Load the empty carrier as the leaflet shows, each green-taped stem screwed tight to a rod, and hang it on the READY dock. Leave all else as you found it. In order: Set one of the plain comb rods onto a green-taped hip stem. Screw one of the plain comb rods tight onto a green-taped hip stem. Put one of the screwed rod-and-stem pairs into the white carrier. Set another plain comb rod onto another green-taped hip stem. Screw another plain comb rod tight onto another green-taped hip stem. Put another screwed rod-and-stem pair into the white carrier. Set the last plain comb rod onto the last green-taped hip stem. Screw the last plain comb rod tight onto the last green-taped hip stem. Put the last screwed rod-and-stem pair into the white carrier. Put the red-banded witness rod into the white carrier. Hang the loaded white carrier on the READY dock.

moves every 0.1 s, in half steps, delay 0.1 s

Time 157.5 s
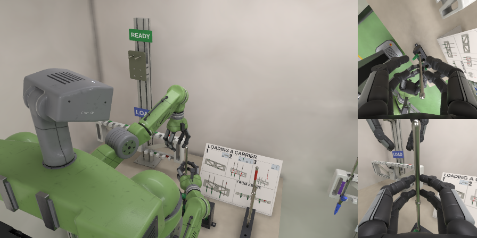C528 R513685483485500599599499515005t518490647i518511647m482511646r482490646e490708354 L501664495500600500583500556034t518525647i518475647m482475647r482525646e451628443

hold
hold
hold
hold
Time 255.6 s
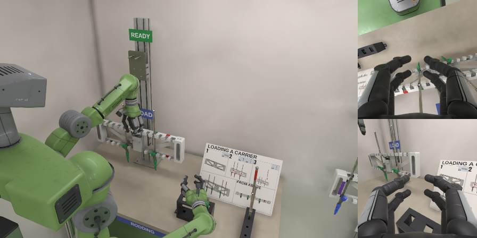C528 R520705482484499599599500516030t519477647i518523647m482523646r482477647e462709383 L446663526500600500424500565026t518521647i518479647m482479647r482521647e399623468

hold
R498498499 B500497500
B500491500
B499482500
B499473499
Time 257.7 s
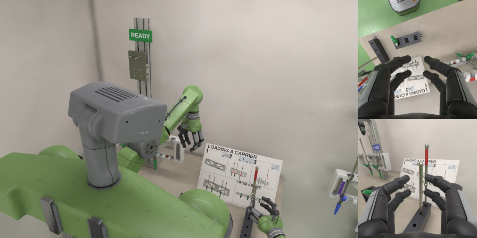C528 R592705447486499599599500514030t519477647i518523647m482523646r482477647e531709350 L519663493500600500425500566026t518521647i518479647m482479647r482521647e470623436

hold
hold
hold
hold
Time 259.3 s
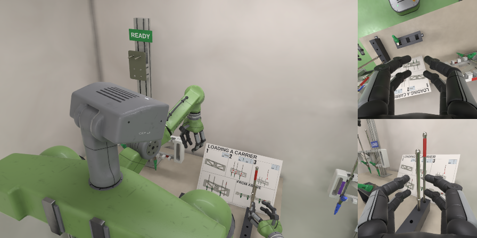C528 R593715450486499599599500514030t519477647i518523647m482523646r482477647e534710351 L520662492500600500425500566026t518521647i518479647m482479647r482521647e472623436

R494528534498500499500t500502499i500497499m500497499r500503499
R493512527t500506498i500491497m500491497r500509497
R494500515t500501500i500498500m500499500r500502500
Rt500505499i500493498m500493498r500508498
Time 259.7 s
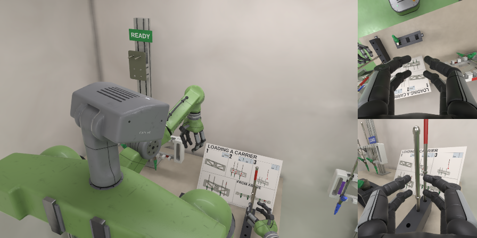C528 R592722458485500599599500515018t519482645i518516645m482516645r482484645e537710354 L520663493500600500425500566026t518521647i518479647m482479647r482521647e472623436

Rt500498502i500504502m500504502r500495502
R499496497
hold
R499498508t500499500
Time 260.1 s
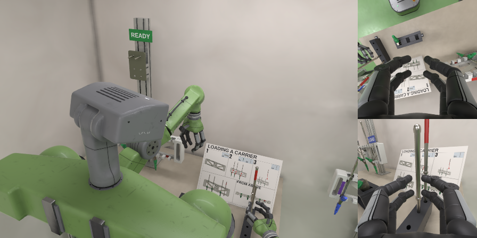C528 R592722458485500599599500515019t519482646i518517646m482517646r482483646e537710354 L520662492500600500425500566026t518521647i518479647m482479647r482521647e472623436

R498498516r500499500
R497498518
R496496516
hold
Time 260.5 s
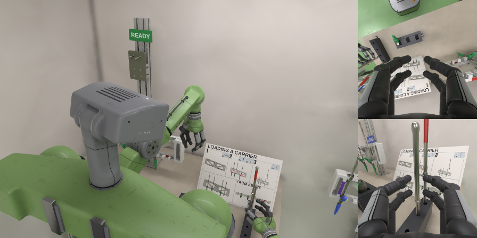C528 R592722462485500599599500515022t519481646i518519646m482519646r482481647e539709356 L520662492500600500425500566026t518521647i518479647m482479647r482521647e472623436

hold
hold
Rt500505500i500495500m500496500r500505500
hold
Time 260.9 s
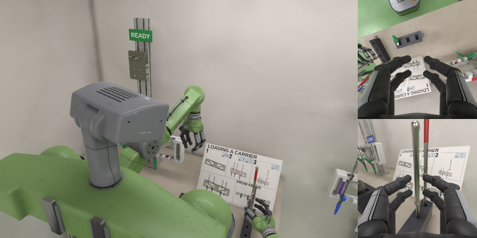C528 R592722462485500599599500515021t519482646i518518647m482519646r482481647e538709356 L520662492500600500425500566026t518521647i518479647m482479647r482521647e472623436

Rt500505500i500495500m500496500r500505500
Rt500505500i500495500m500496500r500505500
Rt500505500i500495500m500496500r500505500
Rt500505500i500495500m500496500r500505500
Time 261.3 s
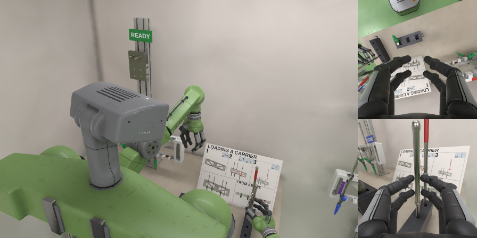C528 R592722462485500599599500515009t519488647i518513647m482514646r482487647e538709356 L520662492500600500425500566026t518521647i518479647m482479647r482521647e472623436

Rt500499500i500499500m500496500r500505500
Rt500502499i500497499m500499500r500502499
Rt500507497i500489495m500492496r500509496
Rt500513495i500482492m500484493r500517492
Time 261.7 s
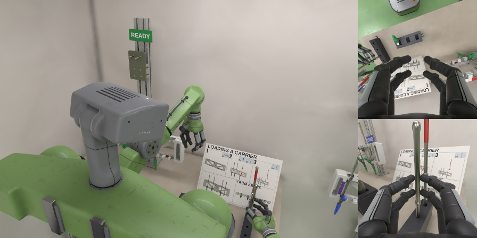C528 R592722462485500599599500515007t519489647i518512647m482512647r482489647e538709356 L520662492500600500425500566026t518521647i518479647m482479647r482521647e472623436

Rt500514493i500478489m500480490r500521489
Ri500479490m500481491r500520490
Rt500513494
Rr500519491
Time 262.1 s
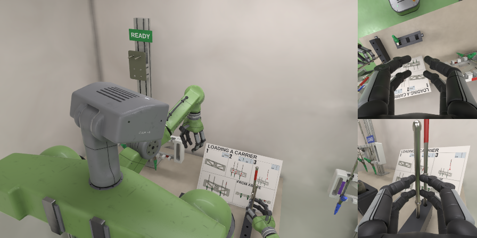C528 R592722462485500599599500515005t519490646i518512647m482511646r482490646e538709356 L520662492500600500425500566026t518521647i518479647m482479647r482521647e472623436

hold
hold
R498484499
R498466499
R496446498
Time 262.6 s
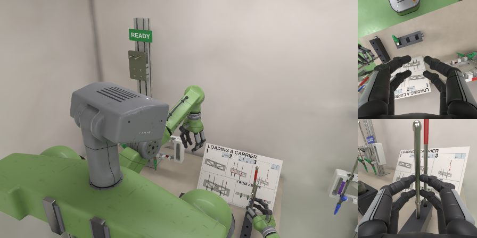C528 R592719462485500599599500515005t519490646i518512647m482511646r482490646e538709356 L520663492500600500425500566026t518521647i518479647m482479647r482521647e472623436

R496430498
R496420498
R496414498
R494408498
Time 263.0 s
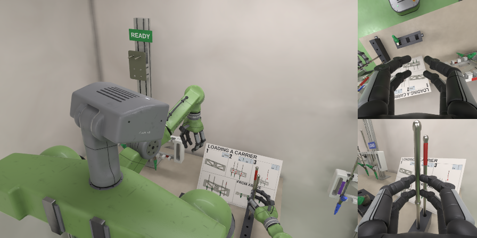C528 R592704462485500599599500515005t519490646i518512647m482511646r482490646e538707356 L520662492500600500425500566026t518521647i518479647m482479647r482521647e472623436

R489400500
R478398502
R464402504
R440416508
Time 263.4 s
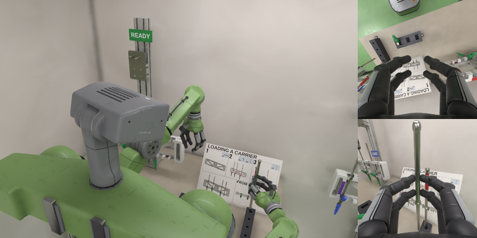C528 R589685463485500599599500515005t519490646i518512647m482511646r482490646e538705356 L520662492500600500425500566026t518521647i518479647m482479647r482521647e472623436

R421432513
R408454514
R401474515
R396488516
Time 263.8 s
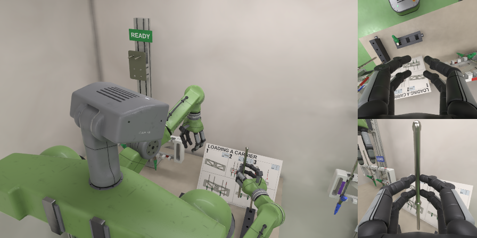C528 R572673465485500599599500515005t519490646i518512647m482511646r482490646e532704355 L520662492500600500425500566026t518521647i518479647m482479647r482521647e472623436

R396496516
R403502514
R415508512
R431516510
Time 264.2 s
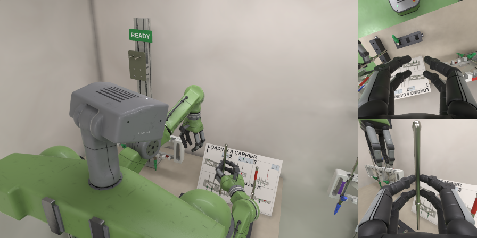C528 R552673469485500599599500515005t519490646i518512647m482511646r482490646e522706350 L519662492500600500425500566026t518521647i518479647m482479647r482521647e472623436

R448522506
R464522504
R475520503
R487512501
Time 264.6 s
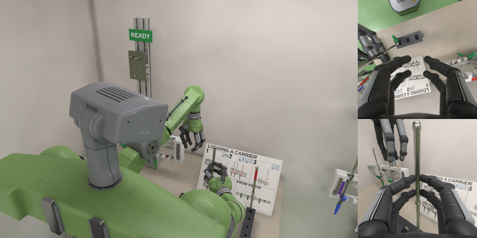C528 R541678471485500599599500515005t519490646i518512647m482511646r482490646e517707345 L519662492500600500425500566026t518521647i518479647m482479647r482521647e472623436

R494502498
hold
L497498497
Rr500518492
hold
R498504499 L497498497500498500500
R498512499 L500498496500492500500
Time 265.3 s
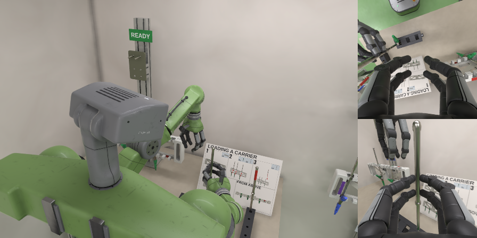C528 R541679471485500599599500515005t519490646i518512647m482511646r482490646e517707345 L520662492500600500425500566026t518521647i518479647m482479647r482521647e472623436

R496516498 L502500494500486500500
R497516497503500499500 L505500493500478500500
R499512497 L506498492500470500500
R498508499 L509498489500464500500
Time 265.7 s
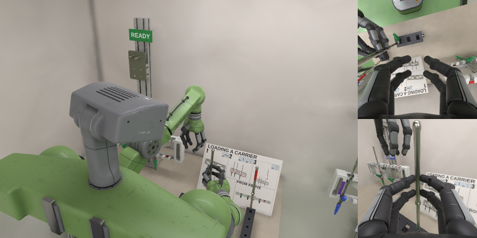C528 R541682471485499599599499515005t519490646i518512647m482511646r482490646e517708343 L521663492500600500417500556026t518521647i518479647m482479647r482521647e473623435

R498506499 L512498488501456498500
R496506498 L514498486501448498500
R497506497 L515498485500442500500
R497506497 L518496483500436500500
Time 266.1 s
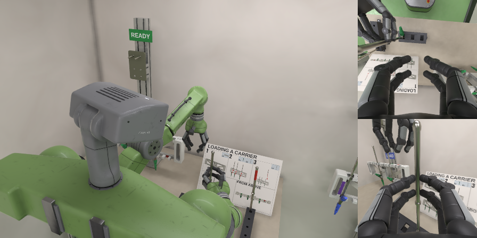C528 R541684471485499599599499515005t519490646i518512647m482511646r482490646e516709343 L524662490500600500403500524026t518521647i518479647m482479647r482521647e474622434

R498504499 L518498483500436500500
R499500502 L517498485500440500500
L514498488500446500500
R496500500 L511500489501452498500
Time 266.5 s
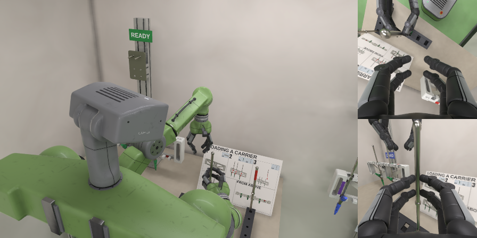C528 R541685471485499599599499515005t519490646i518512647m482511646r482490646e517709343 L528662487499600500402500479026t518521647i518479647m482479647r482521647e477621433

R494500498 L513500484501460498500
L516500476500466500500
R496500494 L516502472500472500500
R498500495 L516502472500476500500
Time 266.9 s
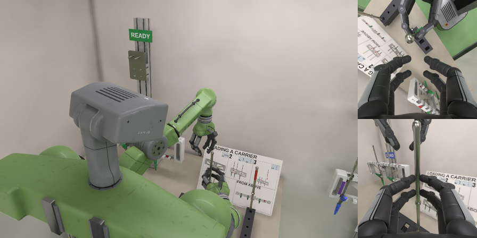C528 R540685471485499599599499515005t519490646i518512647m482511646r482490646e516709343 L532662483500600500412500452026t518521647i518479647m482479647r482521647e479621431

R500500496 L516502472500484500500
R503502499 L515500474
L514500476
R499500502 L513498479
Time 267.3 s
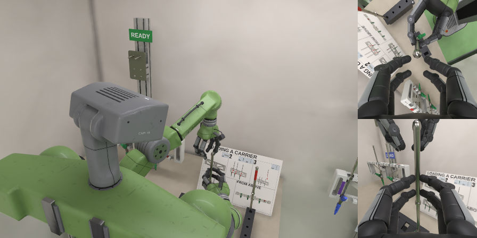C528 R541685470485498599599499515005t519490646i518512647m482511646r482490646e516709343 L536663478500600500417500444026t518521647i518479647m482479647r482521647e481622428

L507498483500486500500t500499500i500502500m500502500r500499500
R497502503 L498498488500464500500t500495499i500507498m500507498r500494499
L491500490501442498500t500497500i500503500m500503500r500498500
R494502498 L489500489501424498500t500497499i500504499m500504499r500497499
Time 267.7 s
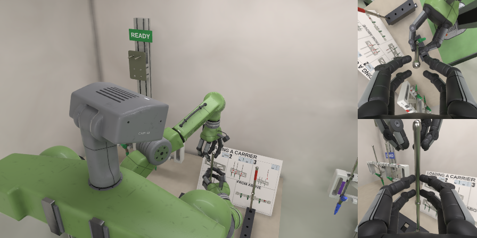C528 R541685471485498599599499515005t519490646i518512647m482511646r482490646e517709343 L538663475500600500428500430019t518518646i518483646m482483646r482519646e481623427

L490500487498414499500t500494498i500509497m500509497r500492497
L491498485498412499500t500500501i500499500m500499500r500499500
L493500486500412500500t500502501i500497501m500497501r500501501
L497498486500412500500i500495502
